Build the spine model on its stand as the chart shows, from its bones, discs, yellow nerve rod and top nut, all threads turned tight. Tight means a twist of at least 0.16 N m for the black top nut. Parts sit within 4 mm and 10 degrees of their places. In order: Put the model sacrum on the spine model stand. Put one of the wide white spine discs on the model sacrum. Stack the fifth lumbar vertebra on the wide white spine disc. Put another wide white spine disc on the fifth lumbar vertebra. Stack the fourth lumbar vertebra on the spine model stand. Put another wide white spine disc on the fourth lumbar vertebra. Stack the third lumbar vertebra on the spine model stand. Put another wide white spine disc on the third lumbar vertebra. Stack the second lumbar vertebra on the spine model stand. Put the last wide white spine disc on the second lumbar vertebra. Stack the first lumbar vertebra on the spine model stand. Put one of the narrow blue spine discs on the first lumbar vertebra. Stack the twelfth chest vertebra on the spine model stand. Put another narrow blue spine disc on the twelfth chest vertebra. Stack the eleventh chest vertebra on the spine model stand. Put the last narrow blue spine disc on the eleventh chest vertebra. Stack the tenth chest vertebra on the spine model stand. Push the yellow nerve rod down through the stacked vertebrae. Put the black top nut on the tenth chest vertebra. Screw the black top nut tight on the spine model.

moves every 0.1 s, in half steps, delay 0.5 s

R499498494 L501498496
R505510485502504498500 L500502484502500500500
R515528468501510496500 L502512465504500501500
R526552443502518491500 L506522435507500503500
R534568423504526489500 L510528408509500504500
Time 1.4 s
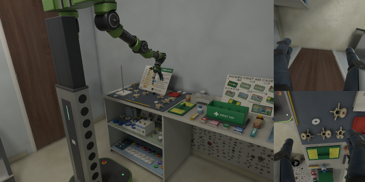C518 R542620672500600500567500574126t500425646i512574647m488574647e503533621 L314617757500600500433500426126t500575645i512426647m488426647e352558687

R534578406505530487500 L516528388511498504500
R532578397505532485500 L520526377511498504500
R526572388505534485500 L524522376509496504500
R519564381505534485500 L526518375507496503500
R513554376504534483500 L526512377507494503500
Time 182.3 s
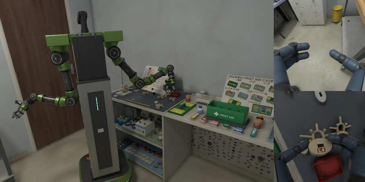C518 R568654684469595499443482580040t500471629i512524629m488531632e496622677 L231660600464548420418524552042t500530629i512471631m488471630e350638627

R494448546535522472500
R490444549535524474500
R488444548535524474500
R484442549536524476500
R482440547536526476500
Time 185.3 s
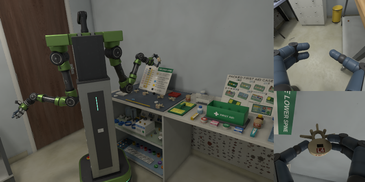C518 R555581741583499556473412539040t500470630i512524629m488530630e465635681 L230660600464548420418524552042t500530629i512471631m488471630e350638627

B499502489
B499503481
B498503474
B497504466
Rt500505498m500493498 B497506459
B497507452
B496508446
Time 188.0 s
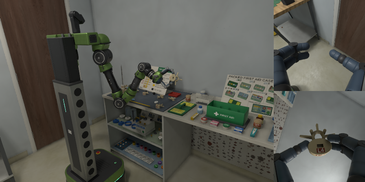C518 R556581547591499459519412544040t500470630i512524629m488530631e459635592 L266660749413548489501524597042t500530629i512471631m488471630e352638661

B498505468
B498503475
B498502483
B499502491
hold
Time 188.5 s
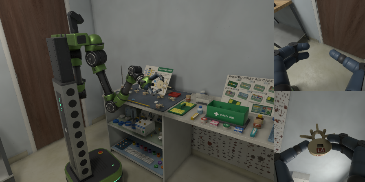C518 R530581509579499439528412538040t500470630i512524629m488530631e446635576 L294660772413548509523524594042t500530629i512471631m488471630e357638667

hold
hold
hold
hold
R506506527506498499500
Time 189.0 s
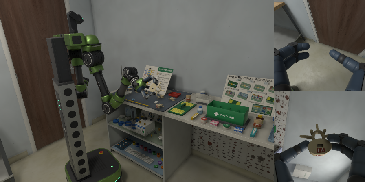C518 R520581499575499433531412536040t500470630i512524629m488530631e441635571 L303660778414548515530524592042t500530629i512471631m488471630e359638669

R515512556512498497500
R524520591519496494500
R529524610523494493500
R529528623525492492500
R530528626527490492500
R526528627527490492500
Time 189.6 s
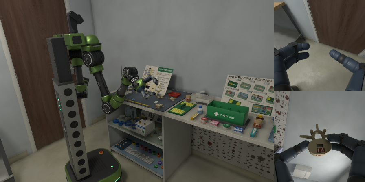C518 R520581500575499434531412536040t500470630i512524629m488530631e441635571 L303660778414548515530524592042t500530629i512471631m488471630e359638669

R524528628527488492500
R520528629525488490500
R517526629525488490500
R513526630527488492500
R509524631527488492500
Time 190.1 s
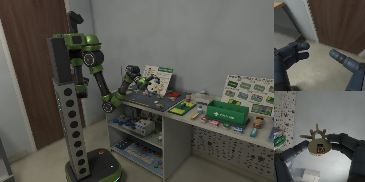C518 R527586522577505437525406522040t500470630i512524629m488530631e440636579 L303660778414548515530524592042t500530629i512471631m488471630e359638669

R505524632527486492500
R500522631527486492500
R497520632527486492500
R492518631527486494500
R488516632527486494500
